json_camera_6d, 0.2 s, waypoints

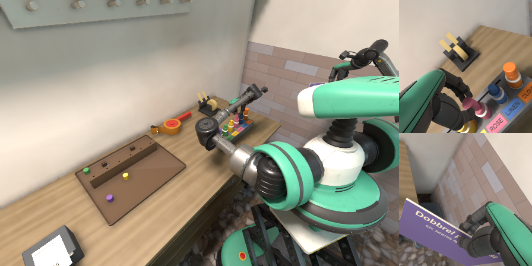R 675 -243 906, -1 77 63, -1 -63 77, 0, tips 16 39 124, 25 51 126, 5 52 125, -10 43 56, -22 42 51. L 224 -115 1059, 2 75 66, 54 55 -64, 16, tips 15 -30 124, 23 -62 125, 6 -61 125, -10 -43 56, -22 -42 51. Base. Camera 717, 2 -77 -63
{"right": {"position": [0.675, -0.243, 0.906], "rotation": [-1.000, -0.007, -0.014, -0.007, -0.634, 0.773], "gripper": 0.000, "thumb": [0.016, 0.039, 0.124], "index": [0.025, 0.051, 0.126], "middle": [0.005, 0.052, 0.125], "ring": [-0.010, 0.043, 0.056], "little": [-0.022, 0.042, 0.051]}, "left": {"position": [0.224, -0.115, 1.059], "rotation": [0.841, -0.369, 0.396, 0.541, 0.551, -0.635], "gripper": 0.016, "thumb": [0.015, -0.030, 0.124], "index": [0.023, -0.062, 0.125], "middle": [0.006, -0.061, 0.125], "ring": [-0.010, -0.043, 0.056], "little": [-0.022, -0.042, 0.051]}, "base": [0.000, 0.000, 0.000]}

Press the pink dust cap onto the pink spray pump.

{"right": {"position": [0.675, -0.243, 0.906], "rotation": [-1.000, -0.006, -0.014, -0.007, -0.634, 0.773], "gripper": 0.000, "thumb": [0.019, 0.059, 0.115], "index": [0.021, 0.040, 0.121], "middle": [0.005, 0.044, 0.121], "ring": [-0.010, 0.043, 0.056], "little": [-0.021, 0.042, 0.051]}, "left": {"position": [0.223, -0.113, 1.061], "rotation": [0.841, -0.369, 0.396, 0.541, 0.551, -0.635], "gripper": 0.001, "thumb": [0.016, -0.051, 0.117], "index": [0.022, -0.050, 0.121], "middle": [0.006, -0.050, 0.121], "ring": [-0.010, -0.043, 0.056], "little": [-0.021, -0.042, 0.051]}, "base": [0.000, 0.000, 0.000]}
